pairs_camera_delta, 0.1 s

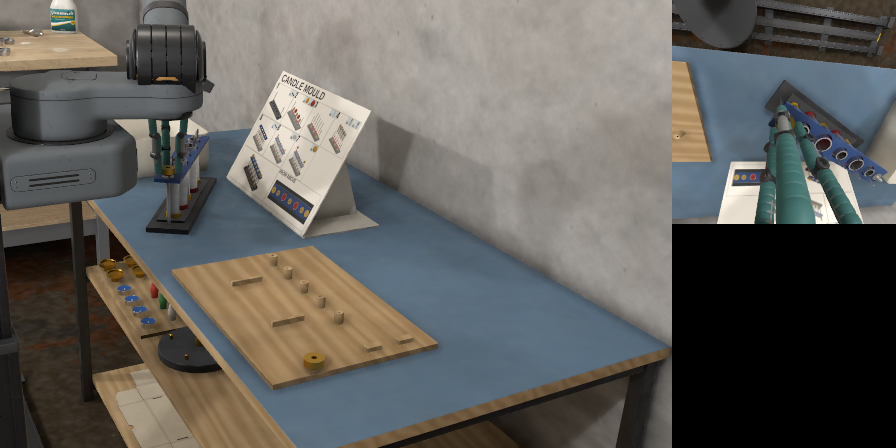R -346 -122 1760, -6 93 37, -97 -14 19, 31. Base. Camera 693, 5 -93 -37

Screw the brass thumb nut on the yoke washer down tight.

position x=+0 y=+0 z=+0 rotation rx=-0.6 ry=+11.6 rz=+4.6 grip=-10 | base forward=+0 left=+0 turn_left=+0.0
